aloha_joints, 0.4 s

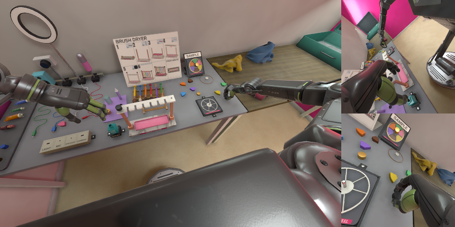R joints 82 74 -118 78 -109 20 -145, 491 -531 38, 0 1 -100, 98 -20 0, 17, tips 16 31 124, 23 62 124, 6 64 125, -10 41 57, -22 41 52. L joints 75 66 -62 117 116 -78 -42, 366 195 282, 1 0 -100, 4 100 0, 70, tips 15 -4 124, 24 -89 125, 7 -90 125, -10 -40 66, -22 -39 59. Torso joints 448. Base. Head -16 56. Camera 91 -20 624, 53 -15 -83, -27 -96 0
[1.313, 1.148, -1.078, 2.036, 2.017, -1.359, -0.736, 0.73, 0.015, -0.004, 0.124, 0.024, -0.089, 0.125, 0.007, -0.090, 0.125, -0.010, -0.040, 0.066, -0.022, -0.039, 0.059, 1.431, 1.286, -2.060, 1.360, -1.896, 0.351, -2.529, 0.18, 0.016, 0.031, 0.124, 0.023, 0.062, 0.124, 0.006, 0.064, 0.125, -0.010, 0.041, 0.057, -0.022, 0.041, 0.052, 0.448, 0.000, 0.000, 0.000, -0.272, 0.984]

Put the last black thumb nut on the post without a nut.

[1.312, 1.148, -1.078, 2.034, 2.017, -1.359, -0.737, 0.73, 0.015, -0.005, 0.124, 0.024, -0.090, 0.125, 0.007, -0.090, 0.125, -0.010, -0.040, 0.066, -0.022, -0.040, 0.059, 1.551, 1.263, -1.986, 1.410, -1.637, 0.615, -2.660, 0.02, 0.016, 0.046, 0.119, 0.023, 0.057, 0.123, 0.006, 0.056, 0.122, -0.011, 0.042, 0.056, -0.022, 0.042, 0.051, 0.448, 0.000, 0.000, 0.000, -0.272, 0.984]
